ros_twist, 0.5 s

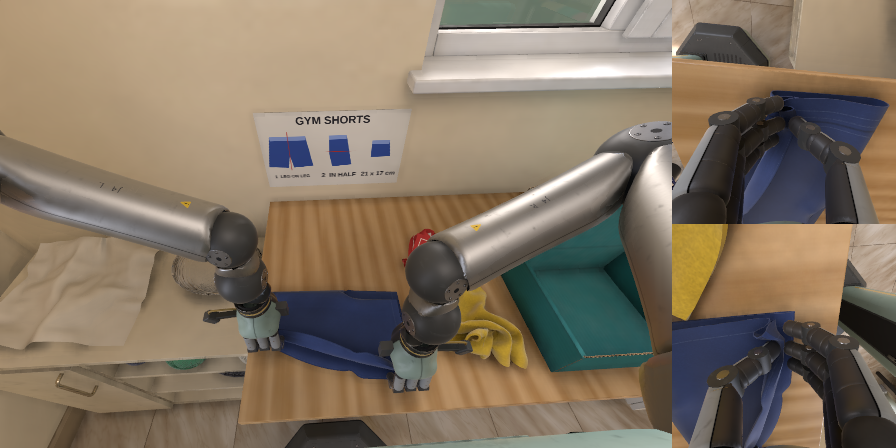R 273 -144 30, -5 1 -100, -100 -1 5, 2, tips 0 -13 145, 23 9 146, 0 7 146, -23 10 147. L 360 123 29, 0 -1 -100, 100 1 0, 3, tips 0 14 146, 23 -10 147, 0 -6 146, -23 -11 148. Base. Camera 133 -5 631, 66 -4 -75, -6 -100 0

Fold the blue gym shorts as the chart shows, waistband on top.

right_twist: {linear: {x: -0.010, y: 0.000, z: 0.002}, angular: {x: 0.00, y: 0.06, z: 0.00}}
right_gripper: {position: 0.024}
right_thumb: {thumb_x: 0.000, thumb_y: -0.017, thumb_z: 0.001}
right_index: {index_x: 0.000, index_y: 0.025, index_z: 0.002}
right_middle: {middle_x: 0.000, middle_y: 0.029, middle_z: 0.003}
right_ring: {ring_x: 0.000, ring_y: 0.024, ring_z: 0.000}
left_twist: {linear: {x: -0.010, y: 0.000, z: 0.000}, angular: {x: 0.00, y: 0.00, z: 0.00}}
left_gripper: {position: 0.022}
left_thumb: {thumb_x: 0.000, thumb_y: 0.019, thumb_z: 0.000}
left_index: {index_x: 0.000, index_y: -0.019, index_z: 0.000}
left_middle: {middle_x: 0.000, middle_y: -0.030, middle_z: 0.004}
left_ring: {ring_x: 0.000, ring_y: -0.022, ring_z: 0.000}
cmd_vel: {linear: {x: 0.000, y: 0.000}, angular: {z: 0.000}}
